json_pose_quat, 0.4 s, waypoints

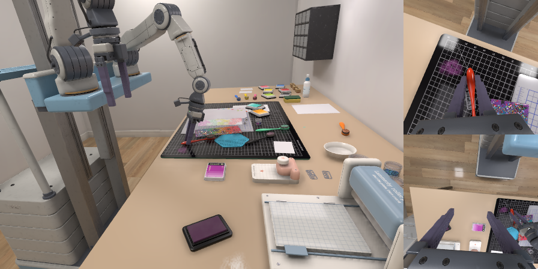R 511 -332 291, 0 0 -100, 0 100 0, 80. L 608 -42 22, -30 -15 -94, -45 89 0, 20. Camera 840 -888 420, -18 90 -39, 98 16 -8
{"right": {"position": [0.511, -0.332, 0.291], "rotation": [0.000, 0.000, 1.000, 0.000], "gripper": 0.080}, "left": {"position": [0.608, -0.042, 0.022], "rotation": [0.168, 0.227, -0.959, 0.039], "gripper": 0.020}}

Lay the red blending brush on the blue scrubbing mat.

{"right": {"position": [0.510, -0.332, 0.291]}, "left": {"position": [0.608, -0.041, 0.027], "gripper": 0.000}}
